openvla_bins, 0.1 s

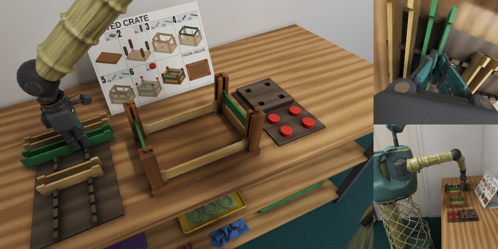R -324 52 716, 9 70 71, 38 64 -67, 6. Base. Camera 1361, -9 -70 -71

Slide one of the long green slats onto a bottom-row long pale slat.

127 121 121 128 128 128 1 128 128 128
